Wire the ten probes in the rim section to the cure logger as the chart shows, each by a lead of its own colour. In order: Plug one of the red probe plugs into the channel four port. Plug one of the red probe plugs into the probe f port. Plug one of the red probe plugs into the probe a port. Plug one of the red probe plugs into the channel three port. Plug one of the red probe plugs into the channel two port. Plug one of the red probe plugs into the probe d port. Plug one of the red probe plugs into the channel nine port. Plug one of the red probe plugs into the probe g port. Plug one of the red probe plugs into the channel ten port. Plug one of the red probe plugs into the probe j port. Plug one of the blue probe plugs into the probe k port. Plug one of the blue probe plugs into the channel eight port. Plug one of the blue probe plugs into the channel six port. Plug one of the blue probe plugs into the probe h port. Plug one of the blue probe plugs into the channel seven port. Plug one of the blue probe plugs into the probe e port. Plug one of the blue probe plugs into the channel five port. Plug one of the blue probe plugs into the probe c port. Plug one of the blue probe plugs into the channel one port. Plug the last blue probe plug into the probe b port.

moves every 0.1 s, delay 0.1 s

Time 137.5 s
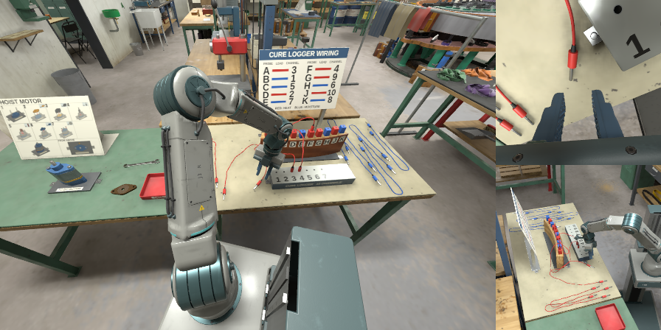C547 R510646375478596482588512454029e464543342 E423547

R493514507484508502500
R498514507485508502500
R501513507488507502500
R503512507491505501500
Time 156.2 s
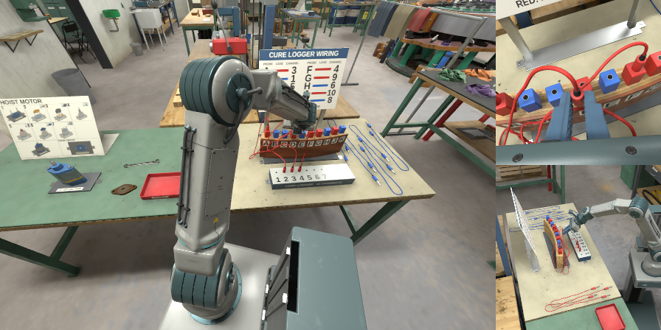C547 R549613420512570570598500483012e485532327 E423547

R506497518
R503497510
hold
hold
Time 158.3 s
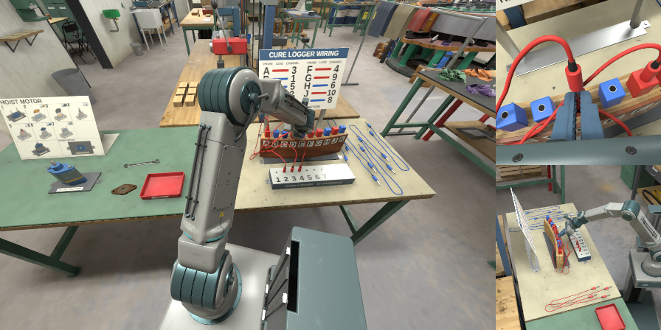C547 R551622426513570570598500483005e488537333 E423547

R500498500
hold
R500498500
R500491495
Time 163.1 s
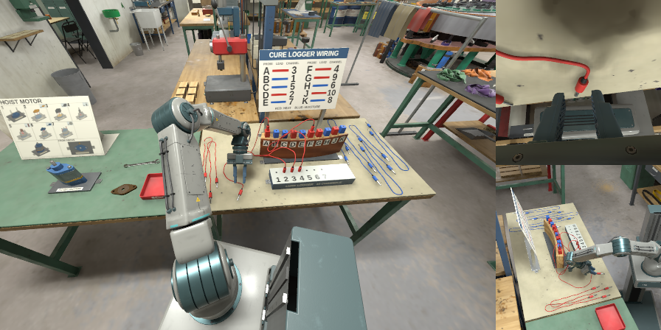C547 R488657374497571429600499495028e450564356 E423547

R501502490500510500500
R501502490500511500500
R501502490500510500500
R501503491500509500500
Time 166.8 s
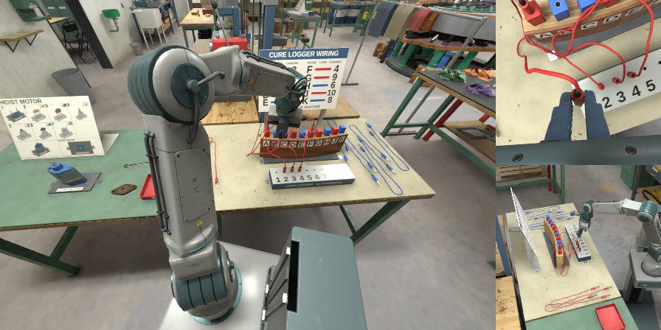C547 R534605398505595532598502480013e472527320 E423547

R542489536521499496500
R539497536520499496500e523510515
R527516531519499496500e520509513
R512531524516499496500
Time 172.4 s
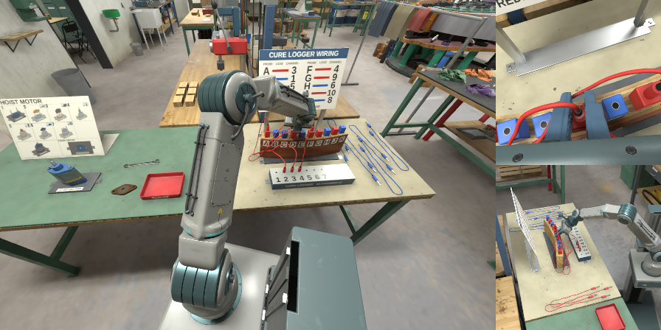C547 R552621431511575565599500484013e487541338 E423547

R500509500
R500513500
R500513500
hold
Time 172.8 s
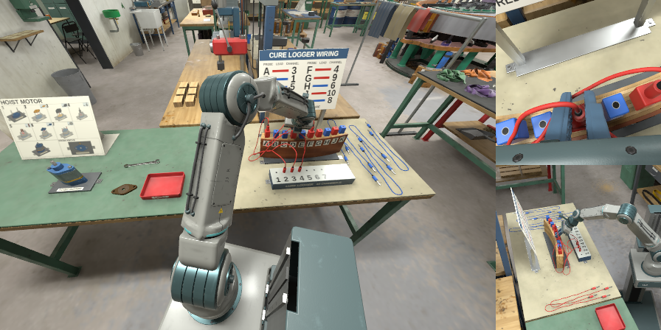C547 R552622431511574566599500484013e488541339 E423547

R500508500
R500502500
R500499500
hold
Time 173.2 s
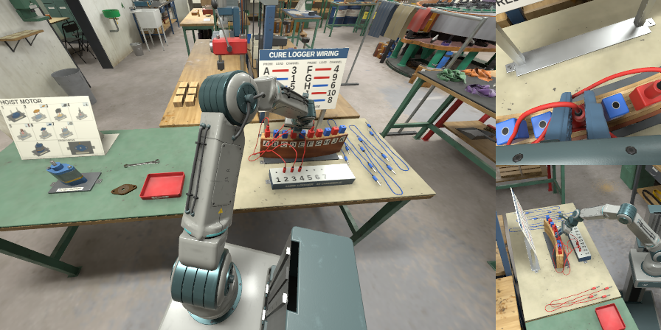C547 R552622430511575565599500484013e487541338 E423547

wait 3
R500498500
hold
hold
R500497500501500500510
hold
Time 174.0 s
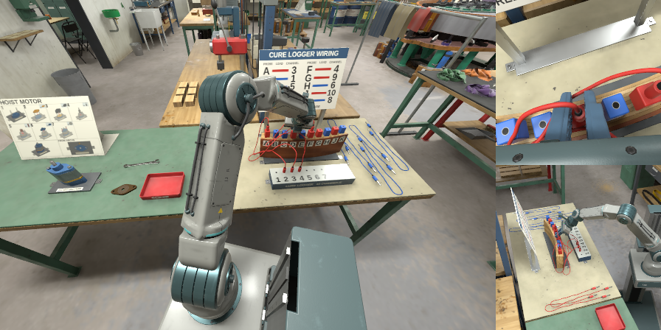C547 R552622430511575565599500484013e487541338 E423547

hold
hold
R500502500
hold
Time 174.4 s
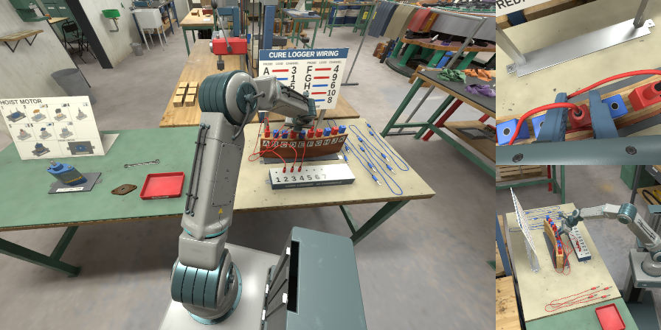C547 R552621431511575566599500484023e487541338 E423547

R499498493499500500500
R497493483
R493487470497500500500
R490483459493499500500
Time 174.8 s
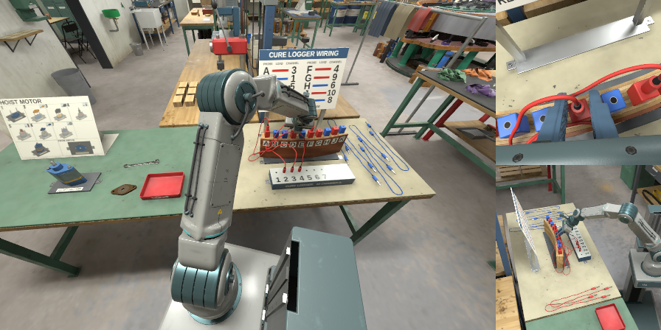C547 R551620426511575565599500484023e485536333 E423547

R484484453488497500500
R475488451484497500500
R467493454482497500500e470485477
R459499458481497500500
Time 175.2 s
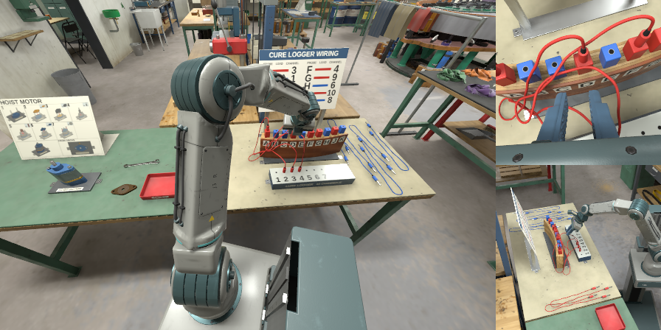C547 R543614406509586551599497487023e476528322 E423547

R454504463481497500500
R452507465481497500500
R451508467481497500503
R450509467481497500500
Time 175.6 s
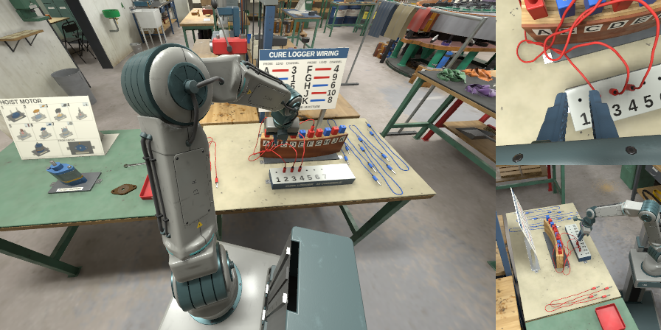C547 R524615391507596527600494493023e465524313 E423547

R450509467481497500500
R450508467481496501500
R450508468481496501500
R451508468481497500500
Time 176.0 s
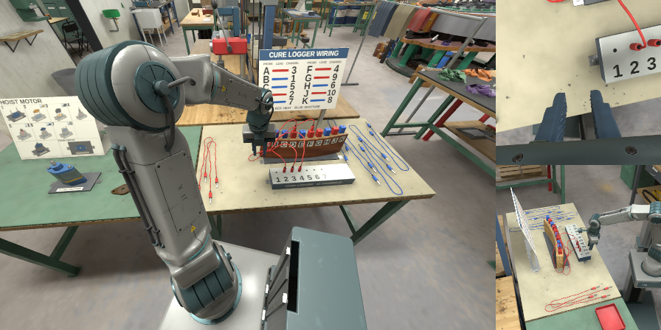C547 R503619377506600502600494500026e458523307 E423547

R450509467482497500503
R450509467482497500500e480503497
R451508467481497500500
R451508468481497500500
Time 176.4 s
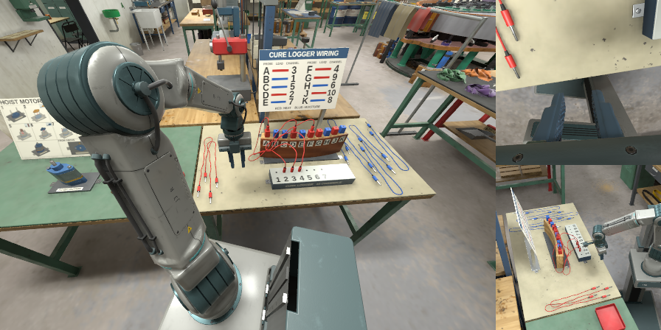C547 R483623364507597477600494506029e451523305 E423547

R452513472481497500500
R454521478482497500500
R460531490482497500500
R471540503483497501500
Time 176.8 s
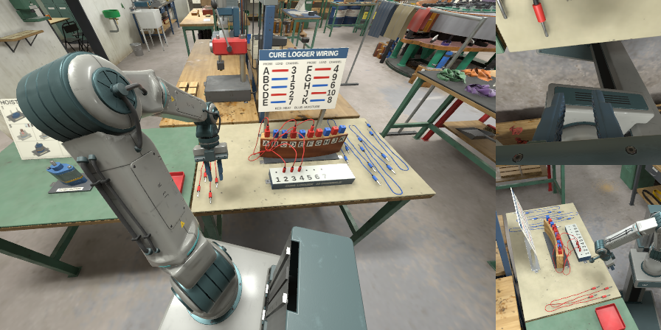C547 R463629353510588453599495512029e438530313 E423547

R483545514484498501500
R491544520485498501500
R496538519488498500500
R498529514492499500500
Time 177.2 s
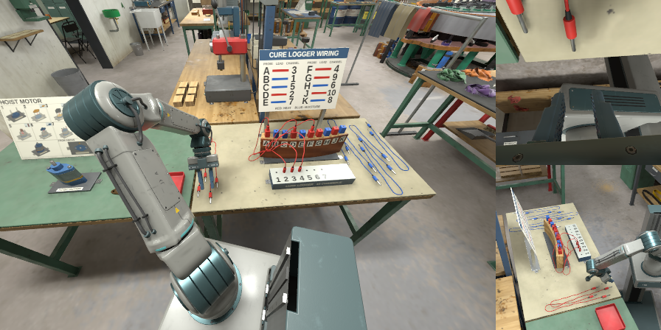C547 R456647359511574434599499516029e428551335 E423547

R499518509496500500500
hold
R500502501
hold
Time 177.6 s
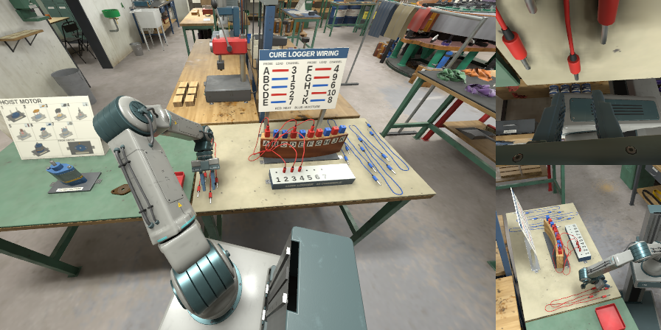C547 R456654363512570430599500517029e427556340 E423547

hold
hold
hold
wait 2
R500508501
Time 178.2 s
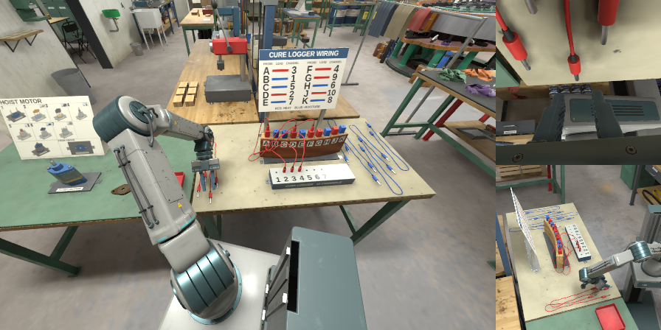C547 R456654363512571430599500517029e427556340 E423547

R499515501
R499519500e495513507
R500518500e495513507
R500515500e497510506
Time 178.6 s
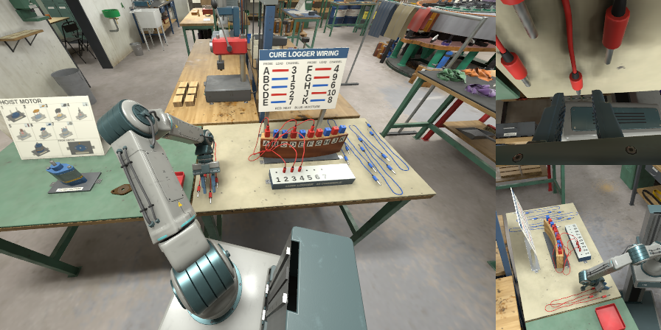C547 R456661363512570430599500517029e426561343 E423547

R500511500e498507504
hold
hold
R500500500
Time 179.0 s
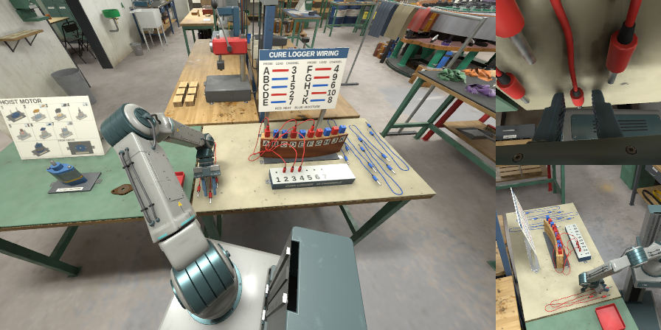C547 R456664363512571430599500517029e425563344 E423547

R500500500500500500472
hold
R500500500
hold
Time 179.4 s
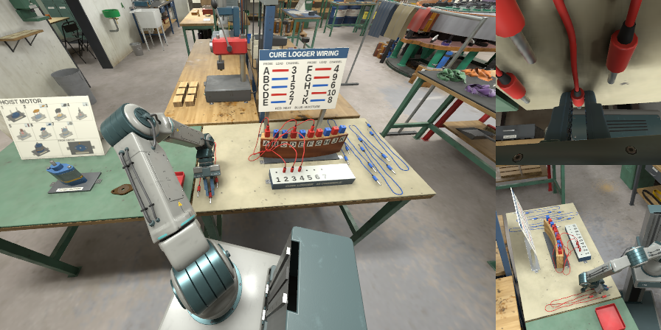C547 R456664363512571430599500517013e425563344 E423547

hold
hold
R501489498501500500500
R501477496502500500500
R501464494506501500500
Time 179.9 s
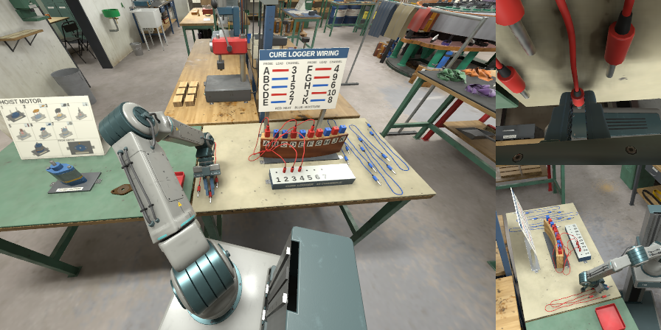C547 R456659362512572431599500517013e426559341 E423547

R501457493509502500500
R502452492511502500500
R505451492512502500500
R515453495512502500500
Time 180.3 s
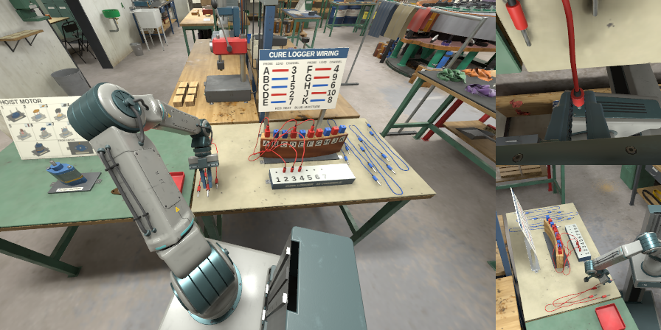C547 R457640359510582443599498513013e432540324 E423547

R527459498512502500500e526467463
R539471503512502500500e526475473
R547483506513502500500
R552493509513502499500
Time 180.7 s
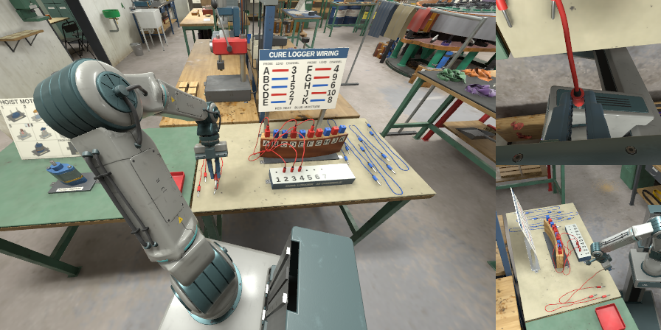C547 R472627360508591459599496510013e444528312 E423547

R553498510513502499500
R553500510514502499500
R554500510514502500500
R554500510514502500500
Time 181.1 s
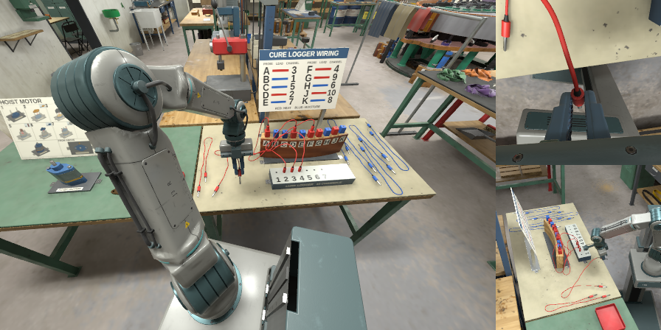C547 R495627364507597477600494505013e454525311 E423547

R553500511514502499500
R553500511514502499500
R554500511514503499500
R554500511514503499500
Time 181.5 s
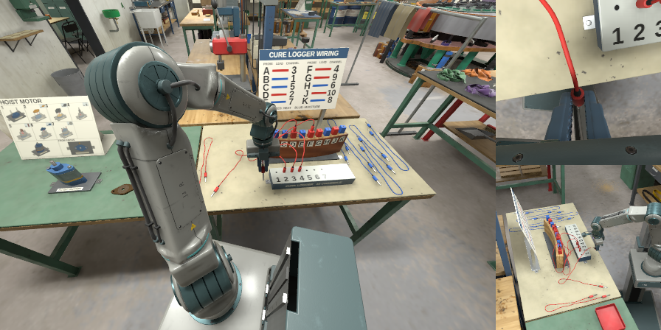C547 R517627368507600497600493500013e463524313 E423547

R553500510514502500500
R553500510514502500500
R554500511514502499500e526506514
R554500511514502499500
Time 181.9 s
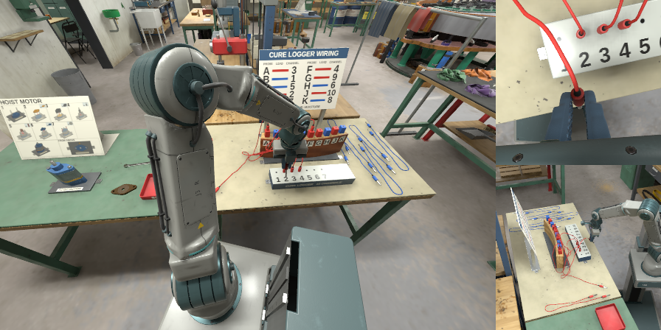C547 R540627372507598516600494496013e474526318 E423547

R553500511514502500500
R554500510514503500500
R554500511514503500500
R553500512514502500500
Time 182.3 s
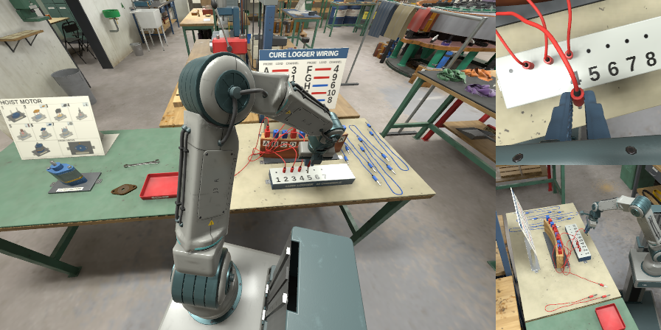C547 R563627376508593535599495491013e488530323 E423547

R553501511514502500500
R553501511514502500500
R552502513515503500500
R551506516515503500500
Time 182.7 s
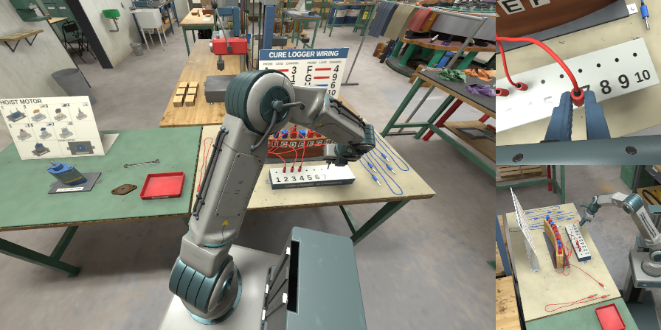C547 R586627381510585552599497487013e506537325 E423547

R547512520514502500500
R535522524513502500500e535530511
R521528526512502500500
R508527524508501500500
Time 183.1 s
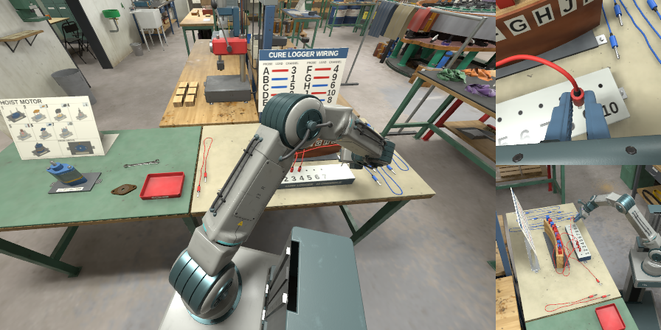C547 R601635390512574566599499484013e520549329 E423547

R501521518504501500500
R498511510502500500500
R497504504
hold
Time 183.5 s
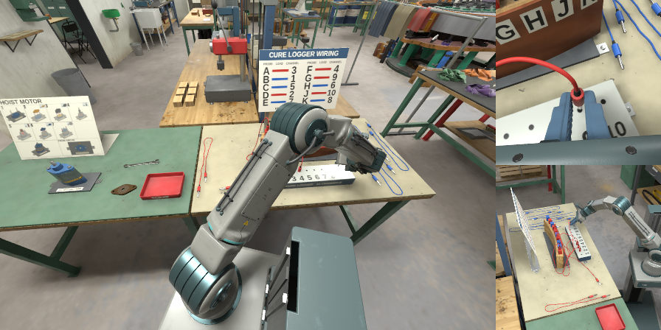C547 R602641394512571569599500483013e523553331 E423547

hold
hold
hold
R499505500501500500500
R499509500
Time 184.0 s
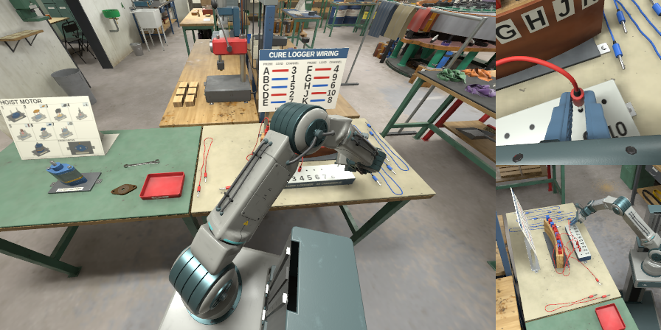C547 R601641395512571570599500483013e523553331 E423547

R499510500
R500508500
R500510500
R500512500
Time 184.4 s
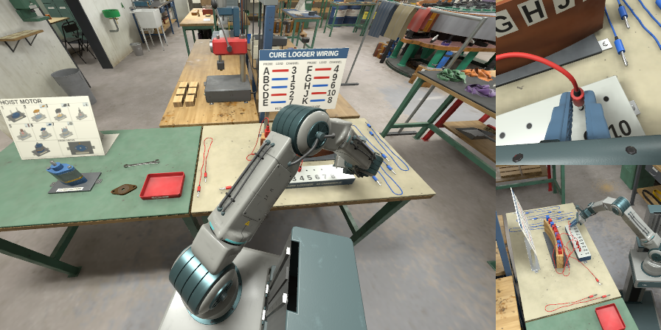C547 R601645395512570570599500483013e525555332 E423547

R499516500
R499518500
R499521499
R499522499
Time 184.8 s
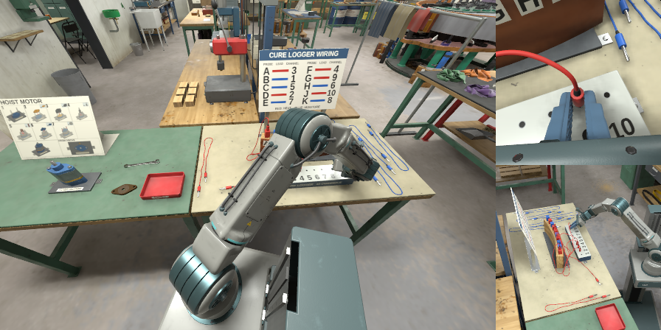C547 R602650395512569572599499484013e527557333 E423547

R499521500
R499511500
R499505500
R499501500
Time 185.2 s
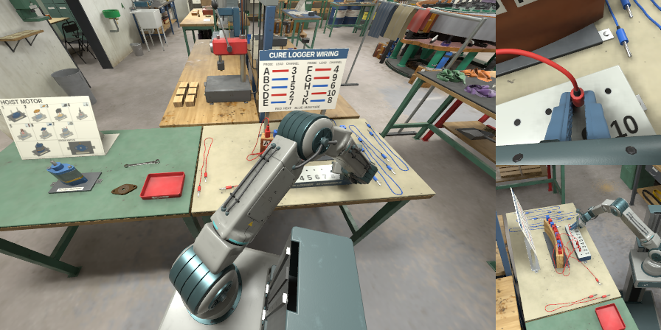C547 R602652395512569571599500483013e528558333 E423547

R499500500
R499499500
hold
hold
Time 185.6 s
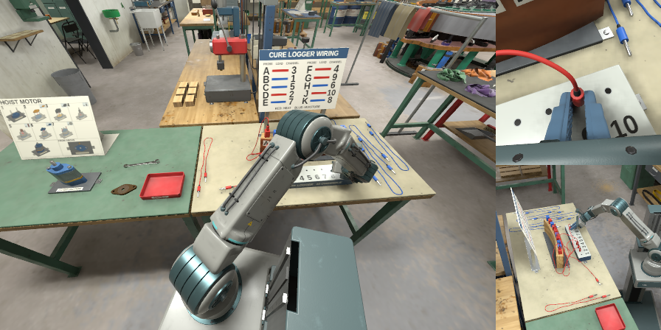C547 R601652394512570570599500483013e527558333 E423547

R499499500500500500510
hold
hold
hold
R499497495
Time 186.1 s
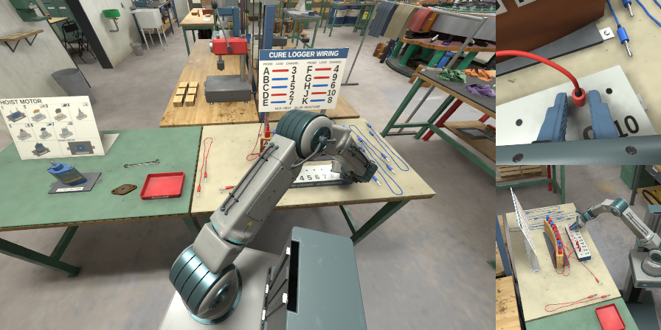C547 R601652395512570570599500483023e527558333 E423547

R497490486
R491483477499500504500
R481478472497499509500
R471478473494499512500
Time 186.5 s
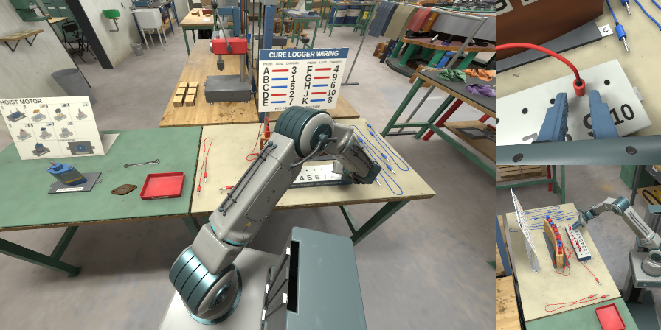C547 R598647388509571570599503483023e524551329 E423547

R461482479492499515500
R453487487491499517500
R449492493490500517500
R447494495488501516500
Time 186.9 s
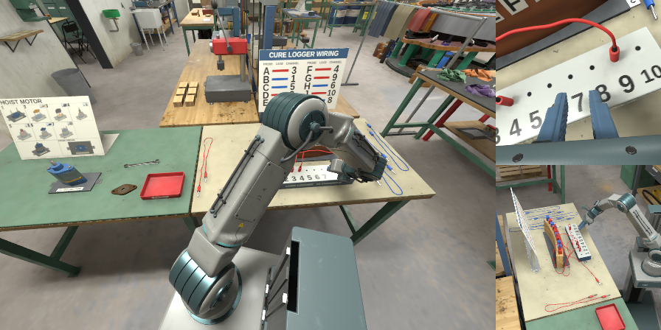C547 R581640380493579561596523483023e515543326 E423547

R445494496486501515500
R445493496485503513500
R445493497485505512500
R446494497484506511503
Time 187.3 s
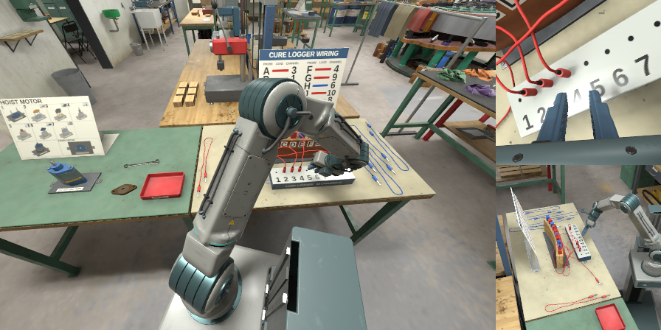C547 R559637378478586546589537473023e502536326 E423547

R447494497484506510500
R447494497484506509500
R447493496484507509500
R448494496484508508500
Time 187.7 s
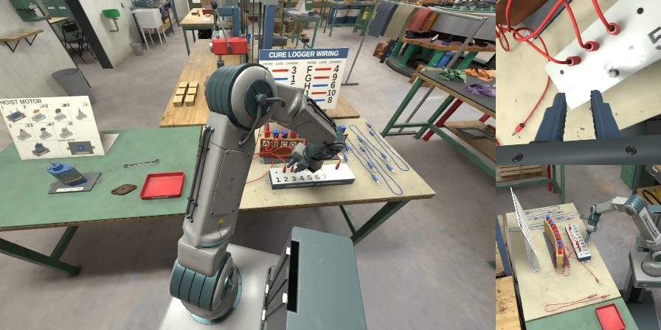C547 R536635377469591528580541456026e489532325 E423547

R449494497484508508500
R449494497484508508503
R450493498484508508500e477498500
R450494497484509508500e478499500
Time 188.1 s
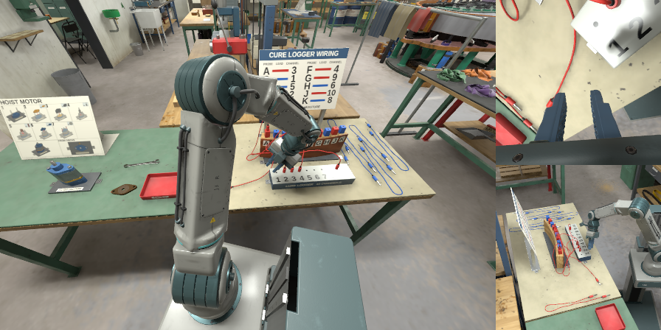C547 R515632375461592511569536437029e479530324 E423547

R450494497485509508500
R451494497485510508500
R451494498485510508500
R452499498485510507500
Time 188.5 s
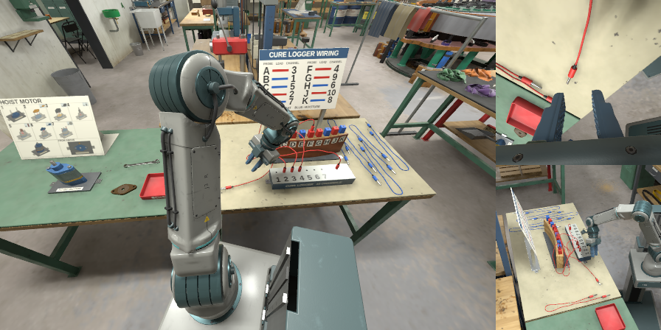C547 R494629374452588497555527421029e471529323 E423547

R454506498486510507500
R461518498486511508500
R472531499486512508500
R485540500487512507500
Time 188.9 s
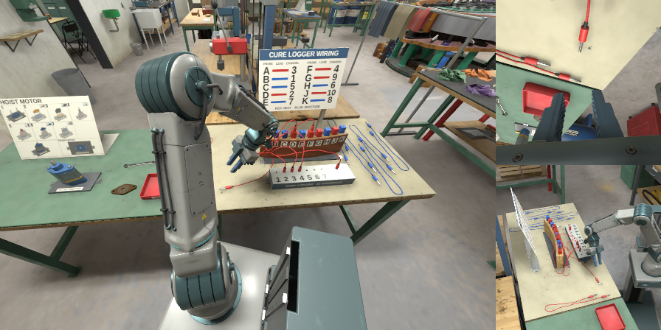C547 R476634373442580487540514409029e467533330 E423547

R495542501488511506500
R501537501490509505500
R502530501493506504500
R502519500497503502500
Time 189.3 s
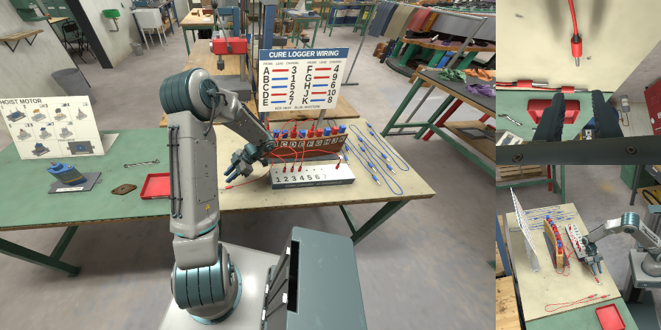C547 R474651374433572483525501403029e469545344 E423547

R501508500499501501500
R500501500
hold
hold
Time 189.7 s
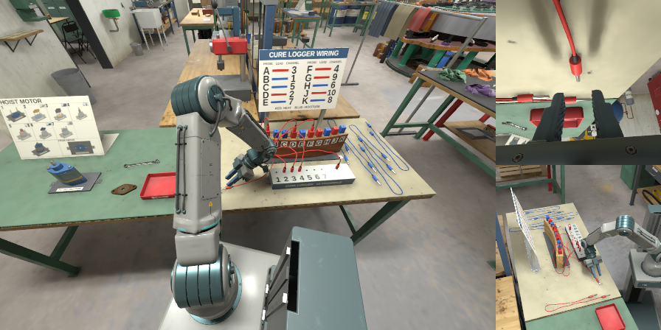C547 R474654374432571483524500403029e470547346 E423547

R500507500
R500515501
R500519501
R501518500
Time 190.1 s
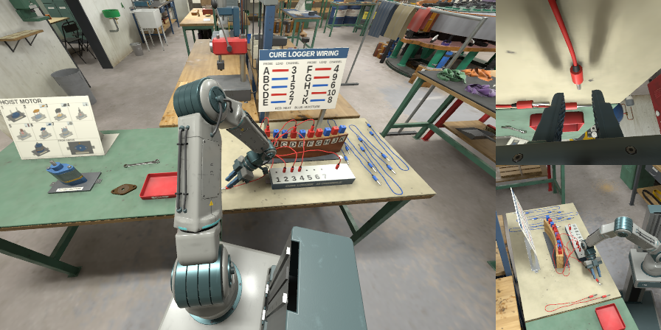C547 R474659374432571483524500403029e470550349 E423547

R500515499501500500500
R500511500
R500506500
hold
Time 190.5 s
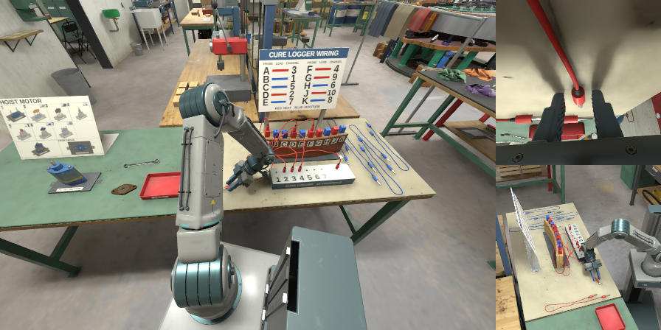C547 R474664374432571483524500403029e471553351 E423547

hold
R500500500500500500472
hold
hold
hold
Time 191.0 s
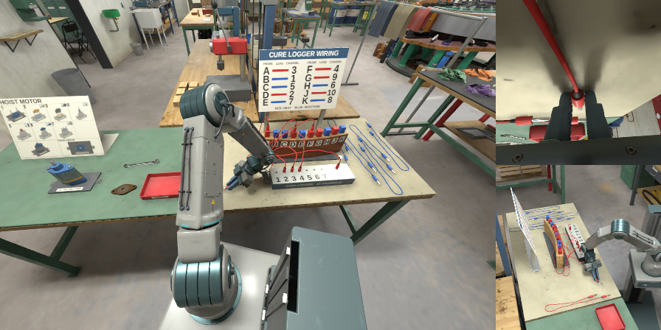C547 R474664374432571483524500403012e471553351 E423547

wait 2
R499488500501499499500
R499475500502498498500
R499462499505496495500
R499454499508494492500
